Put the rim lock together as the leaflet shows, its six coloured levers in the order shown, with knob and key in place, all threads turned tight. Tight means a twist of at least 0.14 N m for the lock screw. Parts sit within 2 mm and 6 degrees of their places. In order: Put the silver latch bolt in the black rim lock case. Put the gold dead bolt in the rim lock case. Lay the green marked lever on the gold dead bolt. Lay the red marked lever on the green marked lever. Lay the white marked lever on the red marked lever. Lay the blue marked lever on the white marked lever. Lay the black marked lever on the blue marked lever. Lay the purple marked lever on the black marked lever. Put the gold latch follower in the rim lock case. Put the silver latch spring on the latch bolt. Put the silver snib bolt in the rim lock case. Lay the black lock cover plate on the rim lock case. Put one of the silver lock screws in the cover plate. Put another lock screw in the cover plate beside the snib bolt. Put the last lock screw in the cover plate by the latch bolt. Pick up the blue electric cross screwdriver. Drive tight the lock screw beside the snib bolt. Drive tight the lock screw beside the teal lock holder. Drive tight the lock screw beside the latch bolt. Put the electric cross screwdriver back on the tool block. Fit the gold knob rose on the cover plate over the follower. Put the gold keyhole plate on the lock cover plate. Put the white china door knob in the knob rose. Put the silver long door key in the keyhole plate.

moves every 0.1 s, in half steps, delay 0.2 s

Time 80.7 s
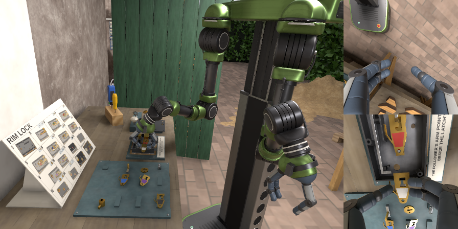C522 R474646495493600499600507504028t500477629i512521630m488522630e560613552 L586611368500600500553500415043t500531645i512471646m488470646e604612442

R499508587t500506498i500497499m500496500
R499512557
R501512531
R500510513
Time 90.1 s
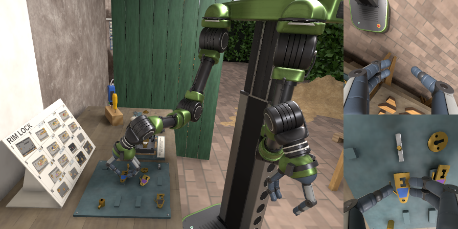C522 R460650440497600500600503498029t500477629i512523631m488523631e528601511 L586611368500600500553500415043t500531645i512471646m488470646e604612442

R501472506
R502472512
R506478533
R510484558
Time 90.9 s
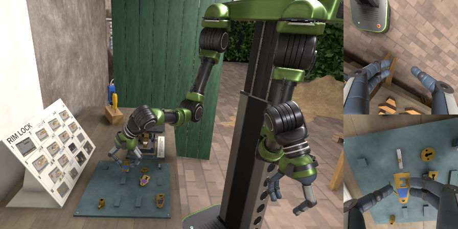C522 R461642451497600500600503499029t500477629i512523631m488523631e533606520 L586611368500600500553500415043t500531645i512471646m488470646e604612442

R523498628
R523498628
R523498628500498500500
R523500628
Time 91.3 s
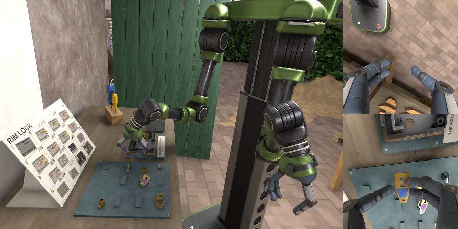C522 R465642472497600499600503500029t500477629i512523631m488523631e542611535 L586611368500600500553500415043t500531645i512471646m488470646e604612442

R523500628503496501500
R525500627
R524502623
R522506613500498500500
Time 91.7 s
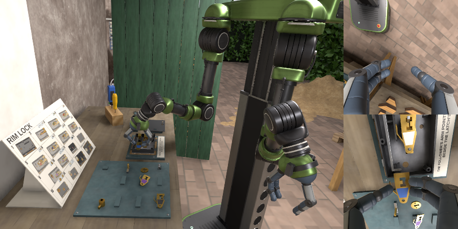C522 R469642494497600500600503502028t500477629i512523631m488523631e554613548 L586611368500600500553500415043t500531645i512471646m488470646e604612442

R516514589
R513524563
R507526535
R504524516
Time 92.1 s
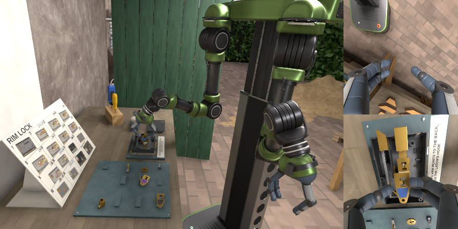C522 R472644512497600500600503503028t500477629i512523631m488523631e565612554 L586611368500600500553500415043t500531645i512471646m488470646e604612442

hold
R501506502501500502500
hold
hold
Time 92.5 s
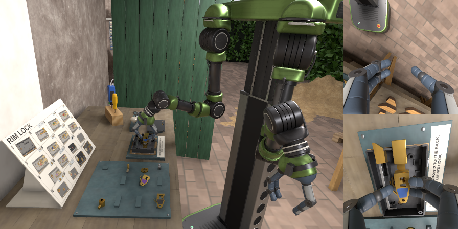C522 R473648515497600500600503503028t500477629i512523631m488523631e567612555 L586611368500600500553500415043t500531645i512471646m488470646e604612442

hold
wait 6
R503498501498500501500
R503500501497502504500t500506497
R504502500498504508500
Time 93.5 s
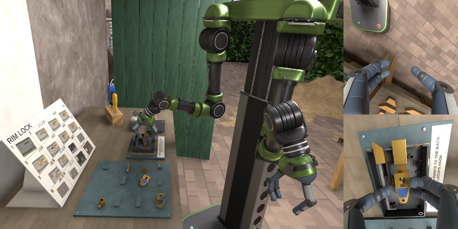C522 R473648515496600500600504503028t500477629i512523631m488523631e567612555 L586611368500600500553500415043t500531645i512471646m488470646e604612442

R504504500498504513500
R504506500
R503506501498502510500
R501506502
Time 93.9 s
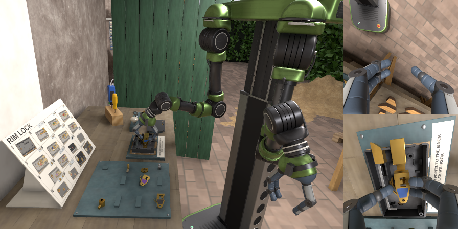C522 R473648515491600499600509501028t500477629i512523631m488523631e570612557 L586611368500600500553500415043t500531645i512471646m488470646e604612442

R501504502
R501502502500500500500
hold
hold
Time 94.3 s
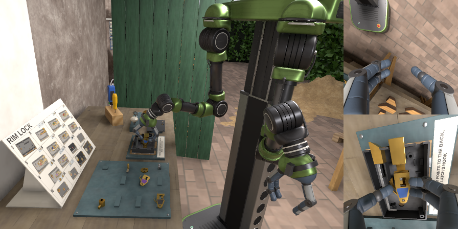C522 R473649515489599499599511501028t500477629i512523631m488523631e571611557 L586611368500600500553500415043t500531645i512471646m488470646e604612442

Rt500505498i500497499m500497499
Rt500502500i500499500m500499500
Rt500499500i500501500m500501500
Rt500497500i500502500m500502500
Rt500496500i500504500m500504500
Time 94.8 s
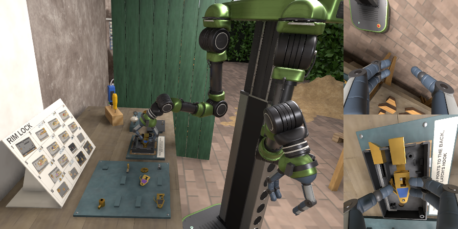C522 R473649515489599499599511501029t500477629i512523631m488523631e571611557 L586611368500600500553500415043t500531645i512471646m488470646e604612442

hold
hold
Ri500503500
hold
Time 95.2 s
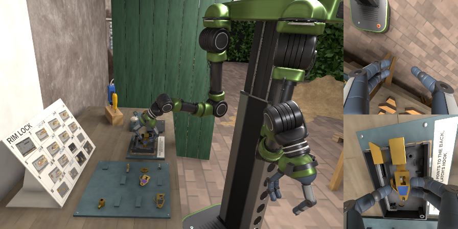C522 R473649515489599499599511501036t500474629i512526631m488527631e571611557 L586611368500600500553500415043t500531645i512471646m488470646e604612442

hold
R501490502
R502480499t500497500i500503500m500503500
R505470484i500502500
R511466465i500501500m500502500
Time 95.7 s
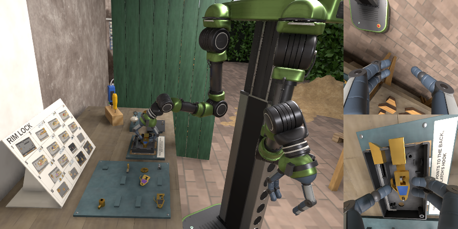C522 R473648515489599499599511501038t500473629i512528631m488527631e571611557 L586611368500600500553500415043t500531645i512471646m488470646e604612442

R517472434499500498500
R524484408501498497500
R529494387501498497500t500499501
R532500377501498497500
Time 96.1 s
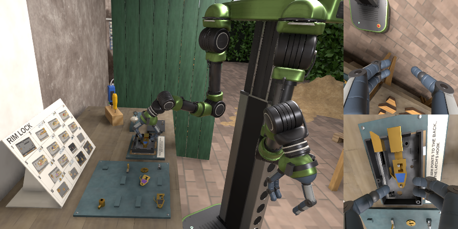C522 R475644505489599499599511501042t500471629i512530631m488529631e565612556 L586611368500600500553500415043t500531645i512471646m488470646e604612442

R533502374500500496500
R534502371
R534502373498500496500
R532502372498498496500
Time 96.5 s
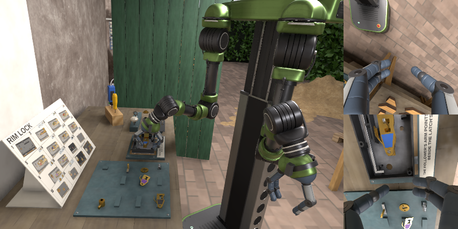C522 R481644484491600500600509502043t500470630i512530631m488529631e555613549 L586611368500600500553500415043t500531645i512471646m488470646e604612442

R533502374
R532502372500498496500
R533502374
R532502372500498496500
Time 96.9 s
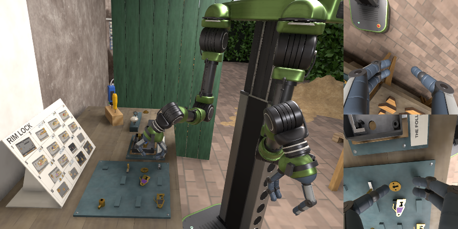C522 R486645461493600500600507502043t500470630i512530631m488529631e548612535 L586611368500600500553500415043t500531645i512471646m488470646e604612442

R533502374
R533500374498498496500
R533500374498500496500
R531502375498500496500
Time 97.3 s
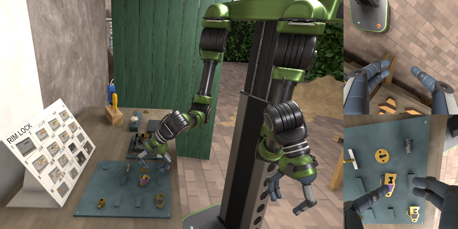C522 R492645439495600500600505503043t500470630i512530631m488529631e543607518 L586611368500600500553500415043t500531645i512471646m488470646e604612442

R529506385498500496500
R526510400
R520512431
R511512460499498498500
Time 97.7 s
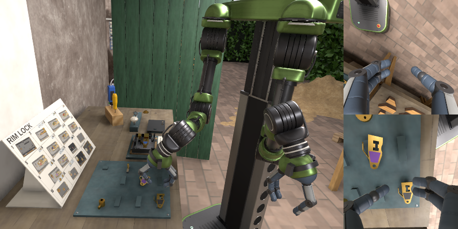C522 R497647418497600500600503503043t500470630i512530631m488529631e541599501 L586611368500600500553500415043t500531645i512471646m488470646e604612442

R505508484
hold
hold
hold
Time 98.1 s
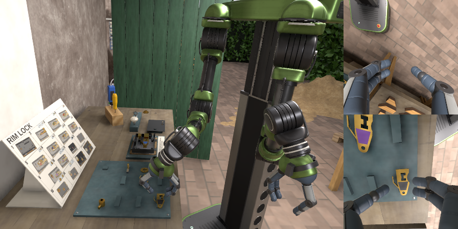C522 R498648413497600500600502504043t500470630i512530631m488529631e540596497 L586611368500600500553500415043t500531645i512471646m488470646e604612442

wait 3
R502502504
R502506504500502500500
R502516504
R502522504
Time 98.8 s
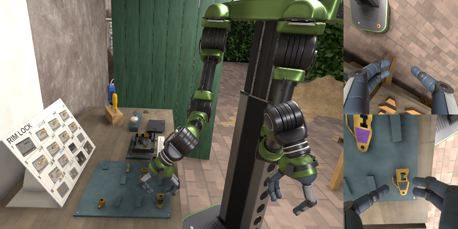C522 R498649413498600500600502504043t500470630i512530631m488529631e540596497 L586611368500600500553500415043t500531645i512471646m488470646e604612442

R502528504
R502526504
R502520504
R501512502
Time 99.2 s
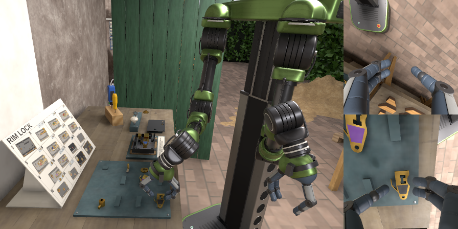C522 R498654413498600500600502503043t500470630i512530631m488529631e540596497 L586611368500600500553500415043t500531645i512471646m488470646e604612442

hold
hold
hold
Rt500505500i500496500m500495500
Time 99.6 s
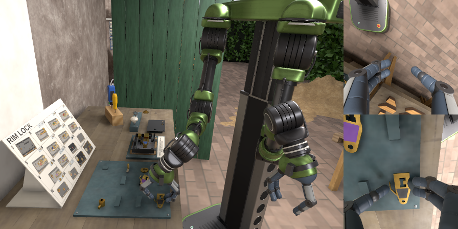C522 R498655413498600500600502503043t500470630i512530631m488529631e540596497 L586611368500600500553500415043t500531645i512471646m488470646e604612442

Ri500495500
Rt500506500i500495500m500495500
Rt500506500i500495500m500494500
Rt500500499i500495500m500499500
R500500504i500495500m500500499
